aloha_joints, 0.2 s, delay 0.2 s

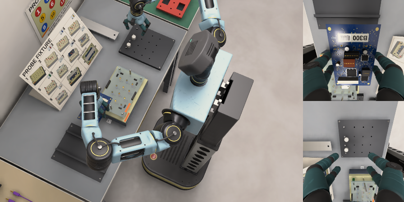R joints 121 60 -123 112 -78 80 47, 443 -261 178, 0 0 -100, -100 1 0, 67, tips 18 -41 131, 19 41 131, -19 41 131, -19 -41 131. L joints 111 49 -118 112 -82 74 58, 443 191 138, 0 1 -100, 100 -1 0, 95, tips 19 55 132, 19 -56 131, -19 -56 132, -19 55 131. Torso joints 769. Base. Camera 27 611 1672, 12 -34 -93, -91 -42 4
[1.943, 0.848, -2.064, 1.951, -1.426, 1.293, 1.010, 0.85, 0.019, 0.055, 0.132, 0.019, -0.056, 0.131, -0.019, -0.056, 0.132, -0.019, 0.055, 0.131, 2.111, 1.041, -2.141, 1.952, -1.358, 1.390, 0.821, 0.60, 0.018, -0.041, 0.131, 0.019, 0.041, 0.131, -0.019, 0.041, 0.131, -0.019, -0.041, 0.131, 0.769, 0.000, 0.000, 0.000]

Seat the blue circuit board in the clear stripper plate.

[1.920, 0.550, -1.989, 1.991, -1.385, 1.246, 1.334, 0.72, 0.019, 0.046, 0.133, 0.019, -0.042, 0.133, -0.019, -0.042, 0.134, -0.019, 0.042, 0.133, 2.110, 1.042, -2.142, 1.953, -1.360, 1.387, 0.821, 0.60, 0.018, -0.042, 0.131, 0.019, 0.042, 0.131, -0.019, 0.041, 0.131, -0.019, -0.041, 0.131, 0.770, 0.000, 0.000, 0.000]
